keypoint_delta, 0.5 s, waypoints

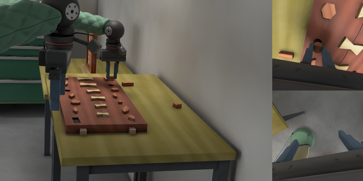R -161 335 1028, 0 100 0, 5 0 -100, 110. L -71 525 1976, 0 100 0, -95 0 -31, 23. Base. Camera 568, 2 28 96, 100 -8 0

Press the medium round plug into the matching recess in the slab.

R500500500500500500500500500 L500529500523501508479501494 B500500500
